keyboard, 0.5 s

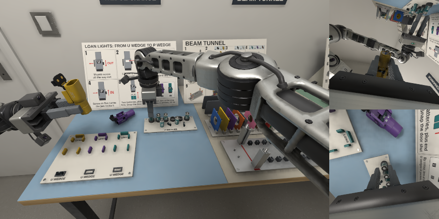R -55 340 443, 0 100 0, -8 0 100, 24. L -217 203 292, 99 -12 10, -10 0 99, 28. Base. Camera 395, 0 60 80, 100 0 0

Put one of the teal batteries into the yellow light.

R> d1 f11 x10 L> x28
